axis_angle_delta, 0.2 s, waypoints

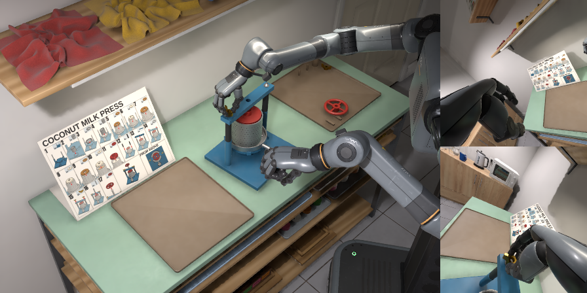R 687 -22 1057, -3 8 -100, 86 51 1, 12, tips 16 32 123, 25 60 124, 6 60 124, -14 43 56. L 489 399 1232, 34 0 -94, -94 0 -34, 24, tips 17 -18 124, 26 -74 125, 6 -44 75, -13 -40 66. Base. Camera 430 1316 2236, 15 -70 -70, -98 -21 0

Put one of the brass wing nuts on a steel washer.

right position: 0.0 0.0 -0.2; rotation: -0.01 0.03 -1.00 8.3; gripper: 0.0; thumb: 0.3 1.5 -0.5; index: -0.1 -0.9 -0.3; middle: 0.0 -0.5 -0.2; ring: 0.0 0.0 0.0
left position: 0.1 0.0 0.0; gripper: 2.4; thumb: 0.0 0.1 0.0; index: -0.1 0.0 0.0; middle: 0.0 0.0 0.0; ring: 0.0 0.0 0.0
base: 0.0 0.0 0.0
